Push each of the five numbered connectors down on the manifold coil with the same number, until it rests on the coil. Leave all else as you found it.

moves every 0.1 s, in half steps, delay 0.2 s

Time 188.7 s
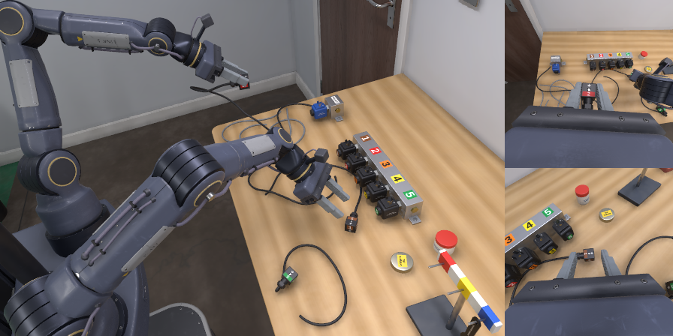C543 R528688401564571470458500409046e457606360 L477629467577564506508500400027e355572461

hold
hold
hold
hold
hold
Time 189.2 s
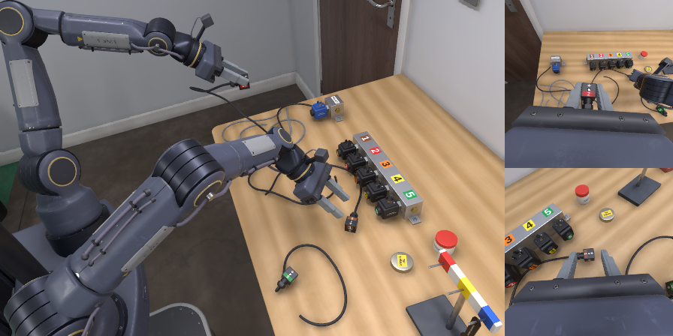C543 R528688401564571470458500409046e457606360 L477629467577564506508500400027e355572461

hold
hold
R500504496500500500496
R503512495500498500500
R506524494500496500500
R508534495
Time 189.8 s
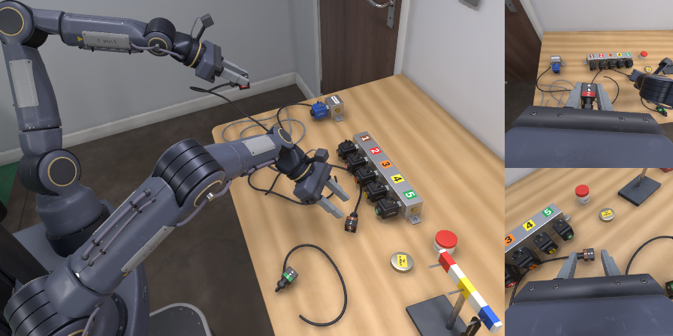C543 R528688401564571470458500409046e457606360 L477629467577564506508500400027e355572461

R508538495501498498500
R508536495
R503532495
R503526495
R502516497
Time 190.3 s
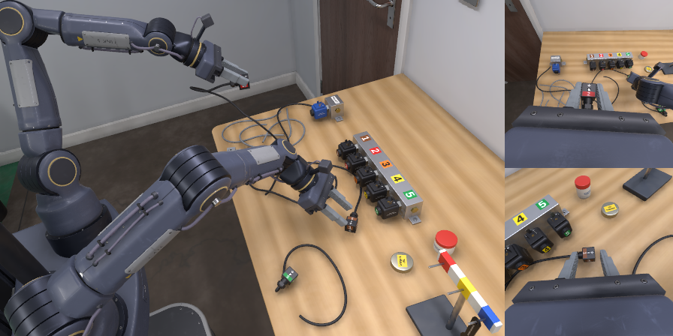C543 R530696400565571472460500408042e459611360 L477629467577564506508500400027e355572461

R502510497
hold
R499502497
hold
R498500499500500500460
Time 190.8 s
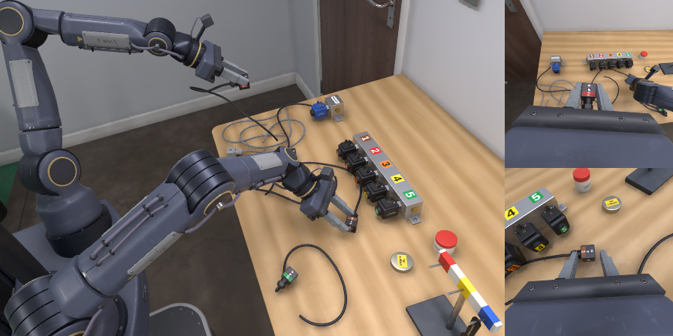C543 R531701399565570472460500408042e460613361 L477629467577564506508500400027e355572461

R498500499499500502460
R499500497499500502460
R498498496500500500500
R498498496501500498472
R498498499
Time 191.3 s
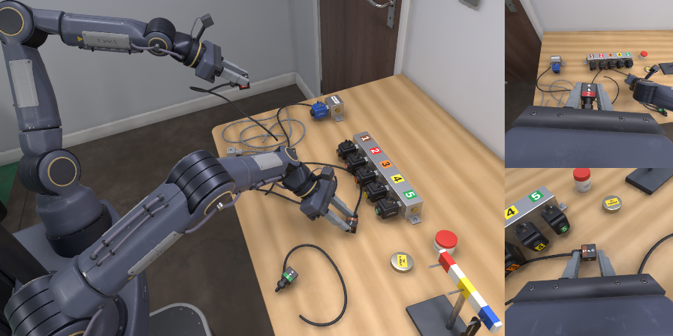C543 R531701400565571472460500408028e460614361 L477629467577564506508500400027e355572461

R498496499500500500500
R498490499
R499478497
R499462497
R498456499
